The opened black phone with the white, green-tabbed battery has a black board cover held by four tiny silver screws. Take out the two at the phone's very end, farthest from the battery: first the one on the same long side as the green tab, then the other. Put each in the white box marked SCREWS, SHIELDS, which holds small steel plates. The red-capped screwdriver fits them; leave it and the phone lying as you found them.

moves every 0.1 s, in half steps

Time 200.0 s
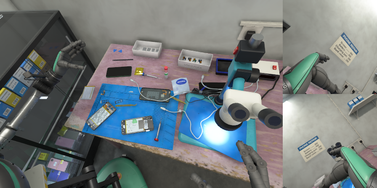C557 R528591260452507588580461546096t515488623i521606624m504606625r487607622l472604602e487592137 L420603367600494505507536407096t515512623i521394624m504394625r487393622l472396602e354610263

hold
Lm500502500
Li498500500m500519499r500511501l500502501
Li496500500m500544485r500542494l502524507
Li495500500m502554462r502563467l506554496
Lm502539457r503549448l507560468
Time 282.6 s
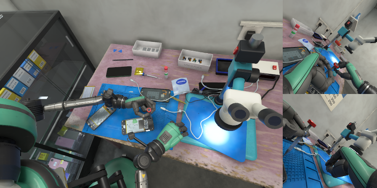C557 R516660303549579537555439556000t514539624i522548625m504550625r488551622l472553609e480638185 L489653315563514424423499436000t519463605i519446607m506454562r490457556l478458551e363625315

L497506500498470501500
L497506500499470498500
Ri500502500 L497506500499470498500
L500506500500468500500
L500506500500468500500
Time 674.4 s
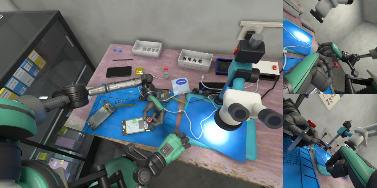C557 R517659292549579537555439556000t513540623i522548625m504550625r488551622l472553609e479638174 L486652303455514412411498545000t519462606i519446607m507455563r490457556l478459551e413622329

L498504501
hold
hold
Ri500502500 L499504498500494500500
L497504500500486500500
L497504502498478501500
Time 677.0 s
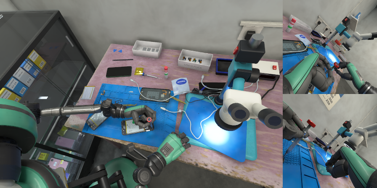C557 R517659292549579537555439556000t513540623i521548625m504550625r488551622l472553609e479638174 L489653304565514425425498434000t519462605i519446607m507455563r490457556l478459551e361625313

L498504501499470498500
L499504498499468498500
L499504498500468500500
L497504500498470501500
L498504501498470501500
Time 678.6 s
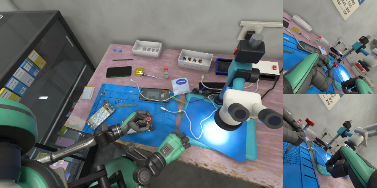C557 R517659292549579537555439556000t513540623i521548625m504550625r488551622l472553609e479638174 L490653306596514478478498403000t519462605i519446607m507455563r490457556l478459551e363634261

L500498500
L501494502
L501490502500502500500
L500488500500510500500
L500488500500518500500
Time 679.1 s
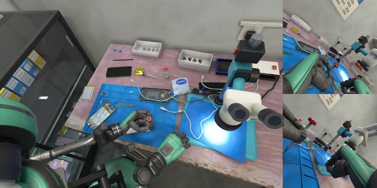C557 R517659292549579537555439556000t513540623i521548625m504550625r488551622l472553609e479638174 L490652306596514476476498403000t518462605i519446607m507455563r490457556l478459551e360634267

L498490501500526500500
L500492500500534500500
L501494502500536500500
L501498502500536500500
L500500500500538500500
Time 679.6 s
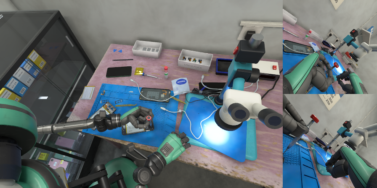C557 R517659292549579537555439556000t513540623i521548625m504550625r488551622l472553609e479638174 L490650305584514448447498415000t518462605i519446607m507455563r490457556l478459551e355629297

L500500500500538500500
L501498502500536500500
L501500502501536502500
L500500500501538502500
L500500500500538500500
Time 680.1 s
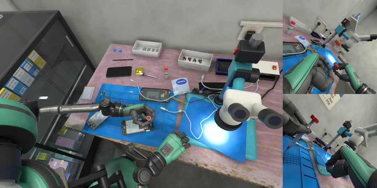C557 R517659292549579537555439556000t513540623i521548625m504550625r488551622l472553609e479638174 L489650304561514422421498439000t518462605i519446607m507455563r490457556l478459551e361623316

L501500502500536500500e536486548
L501500502501536502500
L500498500501536502500
L500500500501536502500
L500500500501536502500
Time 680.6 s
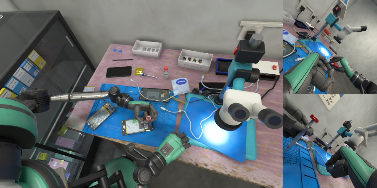C557 R517659292549579537555439556000t513540623i521548625m504550625r488551622l472553609e479638174 L488650304530514406405498469000t518462605i519446607m507455563r490457556l478459551e372620327

L503500500500536500500
L503498500500538500500
L502498499501538502500
L502498499501536502500
Ri501502500 L502500499500536500500
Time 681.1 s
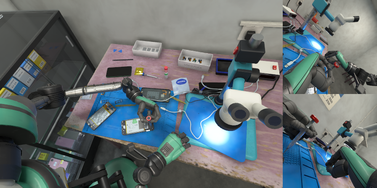C557 R517659292549579537555439556000t513540623i521549625m504550625r488551622l472553609e479638174 L487649304496514401400498503000t518462605i519446607m507455563r490457556l478459551e387622331

L500500500500536500500
L500500500501536502500
L502498499501536502500
L502498499502536499500
L502500499502530499500
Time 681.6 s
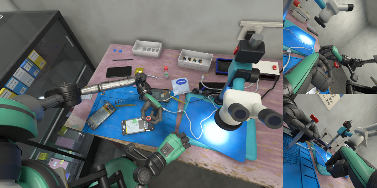C557 R517659292549579537555439556000t513540623i522548625m504550625r488551622l472553609e479638174 L486649304463514408407498537000t518462605i519446607m507455563r490457556l478459551e406622331

L500502497500520500500t501485492
L499506498500510500500
L500508500
L500508500
hold
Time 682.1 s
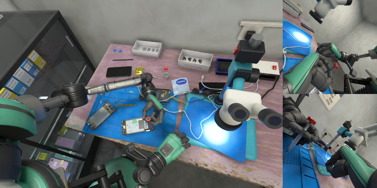C557 R517659292549579537555439556000t513540623i522548625m504550625r488551622l472553609e479638174 L486651304455514412411498546000t517462606i519446607m507455563r490457556l478459551e412622330

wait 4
Ri500502500
hold
hold
L500500500
L500502500
L500502500
L500502500
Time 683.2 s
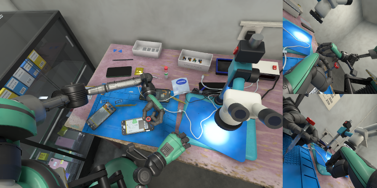C557 R517660292549579537555439556000t513540623i521548625m504550625r488551622l472553609e479638174 L486652304455514412411498545000t517462606i519446607m507455563r490457556l478459551e412622330

L500504500
L499504498
L499502498
L500504500
L502506499
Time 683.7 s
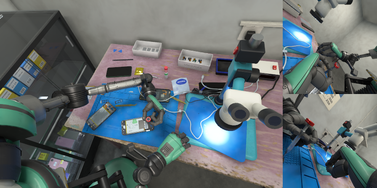C557 R517659292549579537555439556000t513540623i521548625m504550625r488551622l472553609e479638174 L486652304455514412411498545000t518462606i519446607m507455563r490457556l478459551e413622329

hold
L502506499
hold
hold
L499504498
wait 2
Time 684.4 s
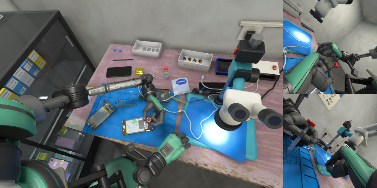C557 R517659292549579537555439556000t513540623i521548625m504550625r488551622l472553609e479638174 L486652303455514412411499545000t518462606i519446607m507455563r490457556l478459551e413622329

L500506500500492500500
Ri500503500 L500506500500484500500e469500507
L498504501500478503500
L497504502498472501500
L498504501498470501500
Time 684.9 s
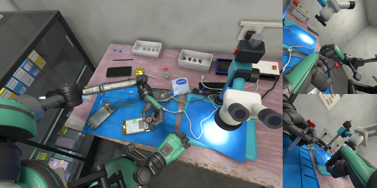C557 R517659292549579537555439556000t513540623i521548625m504550625r488551622l472553609e479638174 L487652303469514406405499531000t518462606i519446607m507455563r490457556l478459551e404622331

L498504501500470500500
L498504501500470500500
L498504501498468501500
L497504500498468501500
L497504500500470500500
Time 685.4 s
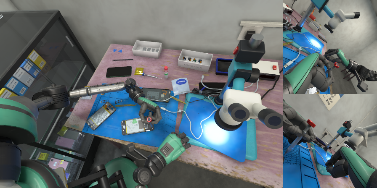C557 R517659292549579537555439556000t513540623i521548625m504550625r488551622l472553609e479638174 L487652303496514401400498503000t518462606i519446607m507455563r490457556l478459551e389623330

L498504501500470500500
L498504501497470500500
L497506500497470500500e453496489
L497504500500470500500
L500504500500468500500
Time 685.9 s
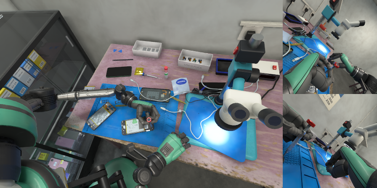C557 R517659292549579537555439556000t513540623i521548625m504550625r488551622l472553609e479638174 L488653304523514404403499476000t518462606i519446607m507455563r490457556l478459551e376622328

L500504500497468500500
L499504498497470500500
L499504498500470500500
L498504501500470500500
L498504501500470500500
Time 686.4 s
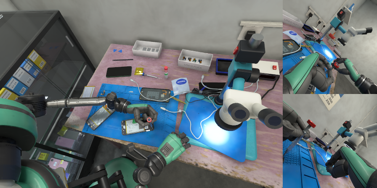C557 R517659292549579537555439556000t513540623i521548625m504550625r488551622l472553609e479638174 L489653304549514414413498450000t518462606i519446607m507455563r490457556l478459551e366623320

L500504500499468498500
L500504500499468498500
L497504500498470501500
L498504501498470501500
L498504501499468498500
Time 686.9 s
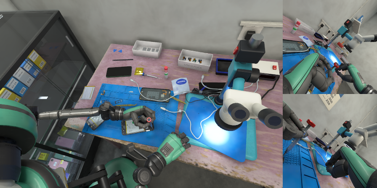C557 R517659292549579537555439556000t513540623i521548625m504550625r488551622l472553609e479638174 L489653304571514431430498428000t518462606i519446607m507455563r490457556l478459551e359626308

L498504501499468498500
L500504500500470500500
L500504500500470500500
L498504501500468500500
L498504501500468500500
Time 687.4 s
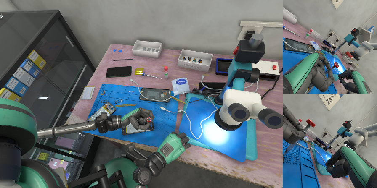C557 R517659292549579537555439556000t513540623i521548625m504550625r488551622l472553609e479638174 L490653305587514454453499412000t518462606i519446607m507455563r490457556l478459551e356632288

L498504501497470500500
L498504501497470500500
L500506500500474500500
L501506502500480500500
L500506503500488500500
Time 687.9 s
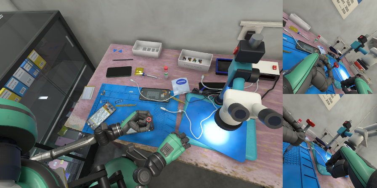C557 R517659292549579537555439556000t513540623i521548625m504550625r488551622l472553609e479638174 L490653306596514475475499403000t518462606i519446607m507455563r490457556l478459551e362634263

hold
hold
L498502501
L500498500
L500494500
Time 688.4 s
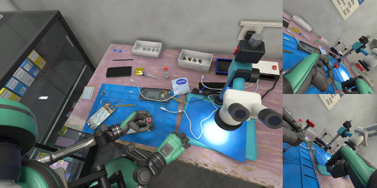C557 R517660292549579537555439556000t513540623i521548625m504550625r488551622l472553609e479638174 L490653306596514477477499403000t518462606i519446607m507455563r490457556l478459551e362634261

L501490502500502500500
L500488500500508500500
L500488500500516500500
L500490500500526500500
L501492502500534500500
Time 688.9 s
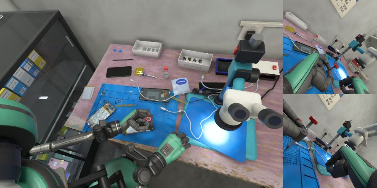C557 R517659292549579537555439556000t513540623i521548625m504550625r488551622l472553609e479638174 L490651306593514466466499406000t517462606i519446607m507455563r490457556l478459551e357633278

L501496502500538500500
L500498500500538500500
L500498500500538500500
L500500500500536500500
L501500502501536502500
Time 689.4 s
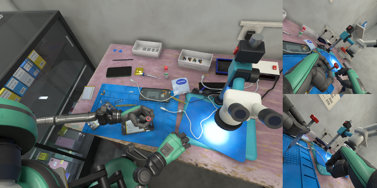C557 R517659292549579537555439556000t513540623i521549625m504550625r488551622l472553609e479638174 L489650305576513436436498423000t517462606i519446607m507455563r490457556l478459551e357626305

L501500502501538502500
L501500502500538500500e526476565
Ri500502500 L500498500500536500500
L500498500501536502500
L501500502501536502500
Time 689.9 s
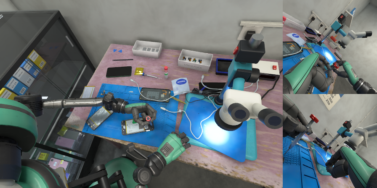C557 R517659292549579537555439556000t513540623i521548625m504550625r488551622l472553609e479638174 L489650304552513416415499447000t517462606i519446607m507455563r490457556l478459551e365621322

L501500502501536502500
L500500500501536502500
L500500500500536500500
L501500502500538500500
L503500500501538502500
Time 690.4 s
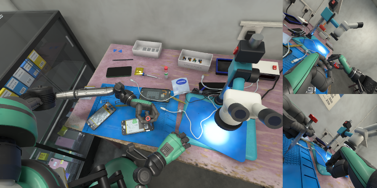C557 R517659292549579537555439556000t513540623i521548625m504550625r488551622l472553609e479638174 L488650304517513402402499483000t517462606i519446607m507455563r490457556l478459551e378621329

L502498499501536502500
L502498499501536502500
L502498499500536500500
L500500500500536500500
L502500499501538502500
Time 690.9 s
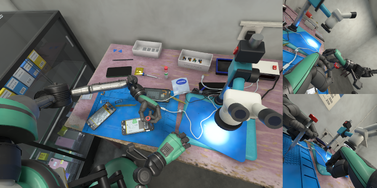C557 R517659292549579537555439556000t513540623i521548625m504550625r488551622l472553609e479638174 L487649304483513402401498517000t517462606i519446607m507455563r490457556l478459551e395622331

L502498499501538502500
L502498499500536500500
L500502497502528499500i503515491
L499504498502518499500
L500506500500510500500
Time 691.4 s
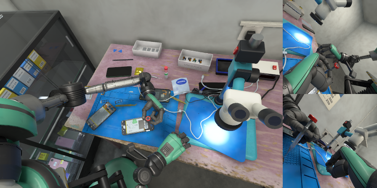C557 R517660292549579537556439556000t513540623i521548625m504550625r488551622l472553609e479638174 L486650304457514411410498543000t517462606i519446607m507455563r490457556l478459551e411621330

Ri501503500 L500508500
Ri501503500
L500502500
Ri500503500
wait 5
L497500500
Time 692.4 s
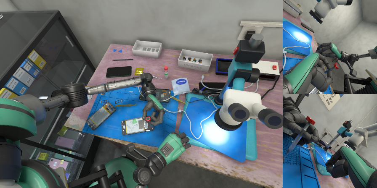C557 R517659292549579537555439556000t513540623i521548625m504550625r488551622l472553609e479638174 L486651304455514412411498546000t517462606i519446608m507455563r490457556l478459551e412621330

hold
L498500501
L498502501
hold
L498500501
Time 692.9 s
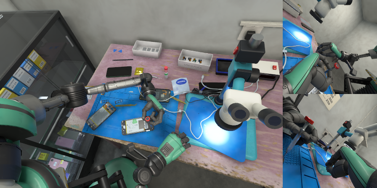C557 R517660292549579537555439556000t513540623i521548625m504550625r488551622l472553609e479638174 L485652304455514412411498545000t517462606i519446608m507455563r490457556l478459551e412621330

Ri501502500 L498500501
hold
hold
Ri500503500 Lt504485491i503515489
Ri500503500
Ri500503500
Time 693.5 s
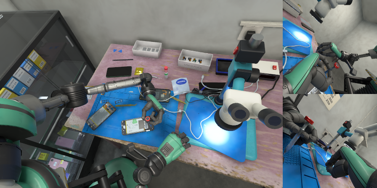C557 R517660292549579537555439556000t513540623i521548625m504550625r488551622l472553609e479638174 L485652304455514412411498545000t518462606i519446607m507455563r490457556l478459551e412621330

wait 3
L498500501
hold
hold
L500502500
hold
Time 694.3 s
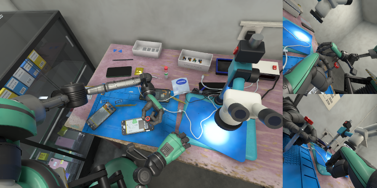C557 R517659292549579537555439556000t513540623i521548625m504550625r488551622l472553609e479638174 L485652304455513412411498545000t518462606i519446607m507455563r490457556l478459551e412622330

L500502500
L502502499
L504504495
L507504493
hold
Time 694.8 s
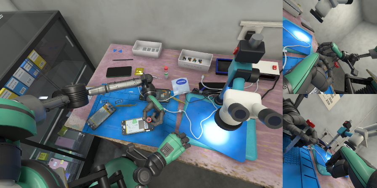C557 R517659292549579537555439556000t513540623i521548625m504550625r488551622l472553609e479638174 L486653303455513412411498546000t519462606i519446607m507455563r490457556l478459551e413622329

hold
hold
L500498500
L500496500
L500492500
Ri500502500 L500490500
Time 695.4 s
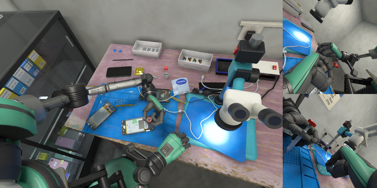C557 R517660292549579537555439556000t513540623i521548625m504550625r488551622l472553609e479638174 L486652303455514412411498546000t519462606i519446607m507455563r490457556l478459551e413622329

hold
L500496500
hold
L500500500
Ri501503500
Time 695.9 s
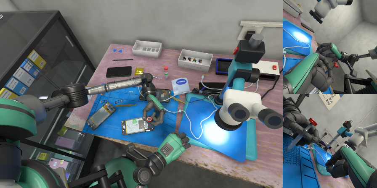C557 R517659292549579537555439556000t513540623i521548625m504550625r488551622l472553609e479638174 L486651303455513412411498545000t519462606i519446607m507455563r490457556l478459551e413622330

Ri501503500
hold
Ri500503500
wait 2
L502500499
L502502499
L503502500
hold
L500500500
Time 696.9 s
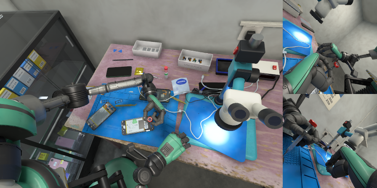C557 R517660292549579537555439556000t513540623i521548625m504550625r488551622l472553609e479638174 L487652303455513412411498545000t519462606i519446607m507455563r490457556l478459551e413622329

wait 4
L502500499
hold
L499502498
L499502498
L500502500
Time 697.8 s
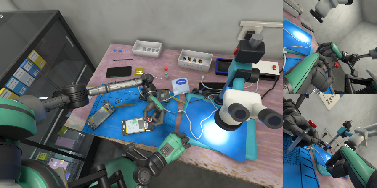C557 R517660292549579537555439556000t513540623i521548625m504550625r488551622l472553609e479638174 L487652303455513412411498545000t519462606i519446607m507455563r490457556l478459551e414622329

L500502500t501485491i503515490
hold
L497504500e499496506
hold
L497504502
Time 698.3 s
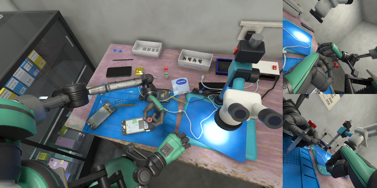C557 R517659292549579537555439556000t513540623i521548625m504550625r488551622l472553609e479638174 L486652303455514412411498546000t519462605i519446607m507455563r490457556l478459551e414621330

L497506502
hold
hold
L498504501501492502500
Ri500502500 L498504501501484502500
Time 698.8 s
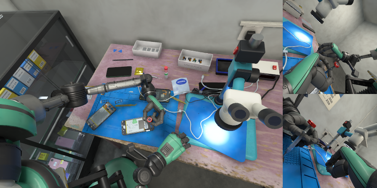C557 R517659292549579537555439556000t513540623i521548625m504550625r488551622l472553609e479638174 L486652303457514411410498544000t519462605i519446607m507455563r490457556l478459551e412621330

L496504501500478500500
L496504501498472501500
L498504501498470501500
L498504501500470500500
L498504501500470500500
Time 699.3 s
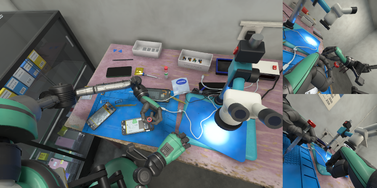C557 R517659292549579537555439556000t513540623i521548625m504550625r488551622l472553609e479638174 L487652303482514403402498518000t519462605i519446607m507455563r490457556l478459551e398623331

L498504501498468501500
L497504500498468501500
L496504501500470500500
L497504500500470500500e449494494
L498504501498470501500
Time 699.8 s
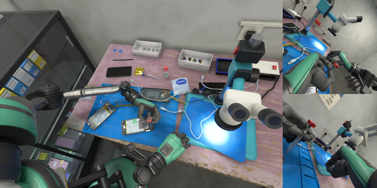C557 R517659292549579537555439556000t513540623i521548625m504550625r488551622l472553609e479638174 L488653303510514402401498490000t519462605i519446607m507455563r490457556l478459551e383622330

L498506501497470500500
Ri501503500 L497504500499470498500
Ri501503500 L497504500500468500500
Ri501503500 L499504498500468500500
Ri500503500 L499504498500470500500
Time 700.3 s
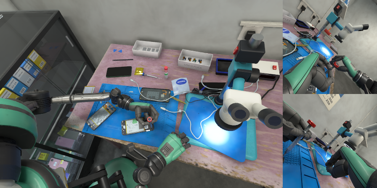C557 R517659292549579537555439556000t513540623i522548625m504550625r488551622l472553609e479638174 L489653304537514408407499462000t519462605i519446607m507455563r490457556l478459551e371622325

Ri500503500 L499504498497470500500
L497504500497470500500e465516456
L497504500500470500500
L497504500500470500500
L497504500500470500500
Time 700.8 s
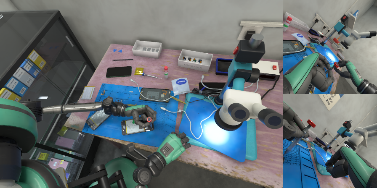C557 R517659292549579537555439556000t513540623i521548625m504550625r488551622l472553609e479638174 L489653304561514422421499439000t519462605i519446607m507455563r490457556l478459551e362625315

L498504501499468498500
L500504500497468500500
L500504500498470501500
L497504500500470500500
L497504500500470500500
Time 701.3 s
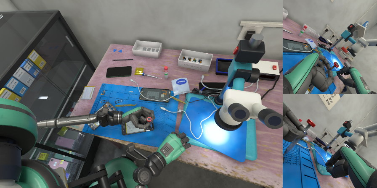C557 R517659292549579537555439556000t513540623i521548625m504550625r488551622l472553609e479638174 L490653305580514442441499419000t519462605i519446607m507455563r490457556l478459551e357629301

L499504498500470500500
L500504500500470500500
L498504501499468498500
L498504501499468498500t500485492
L498504501498470501500
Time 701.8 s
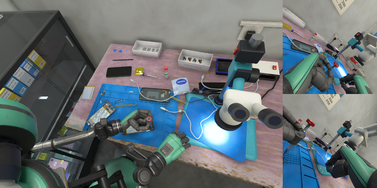C557 R517659292549579537555439556000t513540623i521548625m504550625r488551622l472553609e479638174 L490653306593513466466499406000t519462605i519446607m507455563r490457556l478459551e358634277

L497504500498474501500
L498506501500480500500
L500506500500488500500
hold
Ri500502500
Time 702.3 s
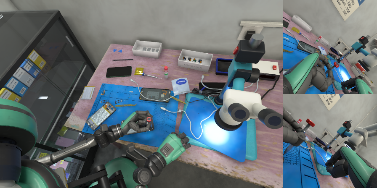C557 R517659292549579537555439556000t513540623i521548625m504550625r488551622l472553609e479638174 L490653306596514478478499403000t518462605i519446607m507455563r490457556l478459551e363634260

hold
hold
L500502500
L500498500
L500494503
